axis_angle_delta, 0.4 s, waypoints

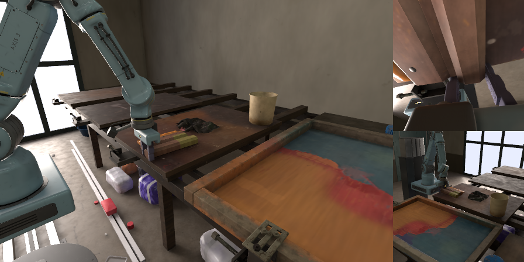R 406 -156 716, 0 0 -100, -10 -100 0, 37. Base. Camera 113 -737 1032, 62 69 -36, 74 -67 -2

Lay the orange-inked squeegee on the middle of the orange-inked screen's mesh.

position: 0.4 -0.3 2.0; gripper: 2.8
